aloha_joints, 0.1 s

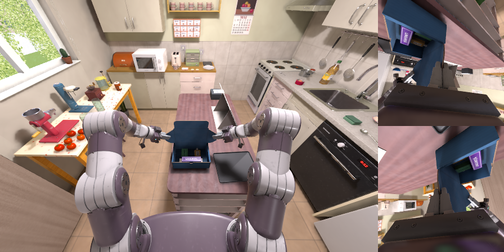R joints 17 47 -7 105 -108 -51 43, 558 -170 1049, 38 66 -65, -88 47 -4, 6. L joints 12 34 17 93 -106 -48 45, 559 132 1048, 37 -65 -66, 89 46 5, 6. Torso joints 766. Base. Camera 26 -1 1647, 72 0 -69, -1 -100 0
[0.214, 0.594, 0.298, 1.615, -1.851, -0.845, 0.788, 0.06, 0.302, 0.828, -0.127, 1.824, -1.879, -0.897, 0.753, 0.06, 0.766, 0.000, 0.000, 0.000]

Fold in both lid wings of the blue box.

[0.185, 0.477, 0.394, 1.735, -1.590, -0.741, 0.639, 0.00, 0.280, 0.731, -0.070, 1.983, -1.610, -0.785, 0.584, 0.00, 0.766, 0.000, 0.000, 0.000]
